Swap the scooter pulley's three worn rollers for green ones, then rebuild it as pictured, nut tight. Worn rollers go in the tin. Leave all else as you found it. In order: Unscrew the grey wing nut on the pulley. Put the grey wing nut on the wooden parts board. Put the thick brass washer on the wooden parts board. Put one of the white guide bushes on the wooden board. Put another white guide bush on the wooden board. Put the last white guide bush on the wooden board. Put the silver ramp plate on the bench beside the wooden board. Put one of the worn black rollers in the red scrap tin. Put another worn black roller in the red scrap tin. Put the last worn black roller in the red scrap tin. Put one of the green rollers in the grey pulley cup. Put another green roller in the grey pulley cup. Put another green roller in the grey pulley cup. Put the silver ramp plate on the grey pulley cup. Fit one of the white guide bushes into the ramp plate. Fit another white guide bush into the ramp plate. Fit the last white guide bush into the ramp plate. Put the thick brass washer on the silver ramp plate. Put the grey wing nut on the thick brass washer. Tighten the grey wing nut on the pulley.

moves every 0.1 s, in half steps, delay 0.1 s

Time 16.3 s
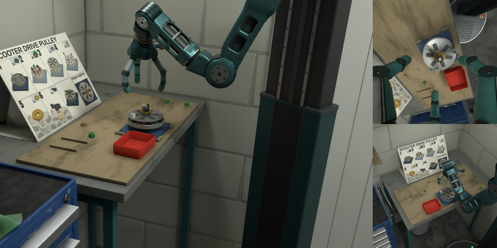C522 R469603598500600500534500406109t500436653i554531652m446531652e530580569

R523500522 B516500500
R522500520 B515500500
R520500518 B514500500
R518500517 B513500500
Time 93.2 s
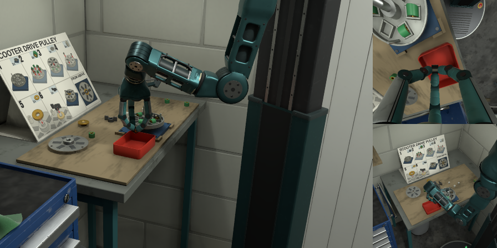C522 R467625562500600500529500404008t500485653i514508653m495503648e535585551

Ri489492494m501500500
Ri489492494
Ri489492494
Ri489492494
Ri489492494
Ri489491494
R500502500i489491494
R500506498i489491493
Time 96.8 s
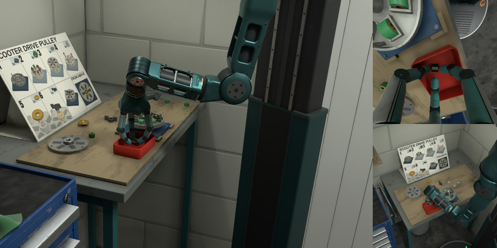C522 R467635562500600500529500404023t500480653i518510653m483510652e538585551

R509444521500492500500t500505498i494497497m505497498
R518446542500484500500t500501500i498499500m501499500
R530448568500476500500t500502499i497498499m503498499
R538452586500470500500t500498501i502501501m498501501
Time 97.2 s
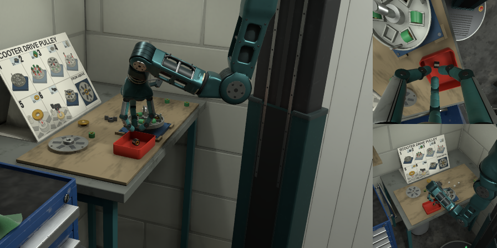C522 R469624566499600500534500406017t500483651i514508651m486508651e539585552

R543460598500464498500
R545472600500464498500t500499501
R540492595502466500500
R535510581502470500500
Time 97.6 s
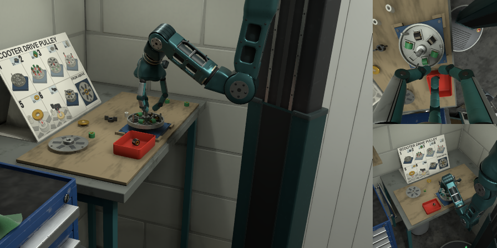C522 R478616587500600499556499417020t500481652i516509652m484509652e544586554

R524526551502480500500
R511530523
R503520505
R502508500
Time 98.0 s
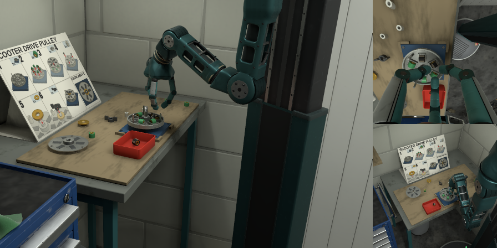C522 R483620599499600499568500427020t500482652i516509652m484509652e547586554

hold
R500500500500498500500
hold
hold
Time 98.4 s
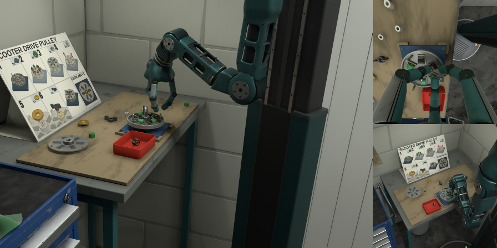C522 R483621599500600500569500427020t500482652i516509652m484509652e548586554

hold
R500514500
R500526498
R500530498
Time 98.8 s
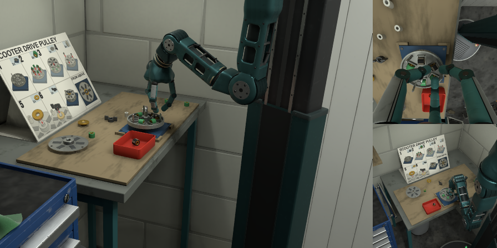C522 R483623599500600500569500428020t500482652i516509652m484509652e548586553

R500526500500498500500
R500520500
R500514500
hold
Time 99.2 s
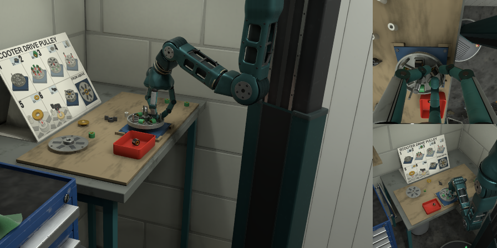C522 R483628599500600500570500428020t500482652i516509652m484509652e550586553

hold
R502502499t500503500i499499501m502499500
Rt500505500i497498501m504498500
Rt500503500i497498501
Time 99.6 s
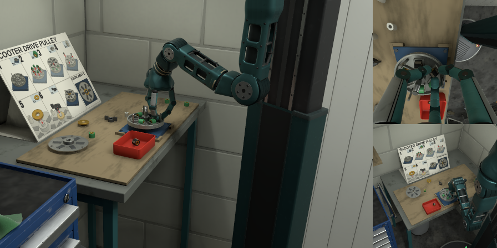C522 R483628599500600500570500428018t500483653i514508652m485509652e550586552

Rt500500499i496498500m500500501
Rt500504498i498499499m503499499
Rt500508497i494496496m508495496
R500500500t500512496i490494494m513493493
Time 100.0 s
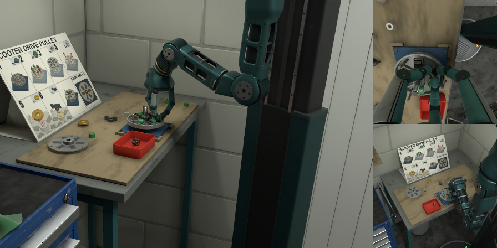C522 R483628599500600500570500428014t500483653i511506652m486508653e550586552

Rt500510496i493496496m511494494
hold
R500496500m512493493
R500472500
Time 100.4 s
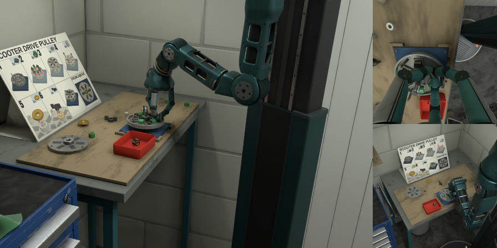C522 R483628599500600500570500428010t500485653i508505650m486508653e550586552

R499446496t500510495
R493444478500496500500
R485456453500488498500t500511495i495497497m512492493
R474478423500480498500i494497496m513492492
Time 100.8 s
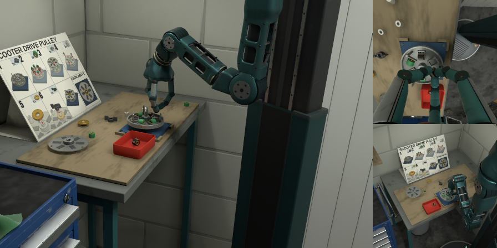C522 R482619595500600500571500430009t500485653i507504650m487508652e548586553

R466500399500474500500t500512494i494496496m514491491
R463516385500470500500m514491492
R465524386498470500500i495497497m513491492
R467528393498472501500m513491492
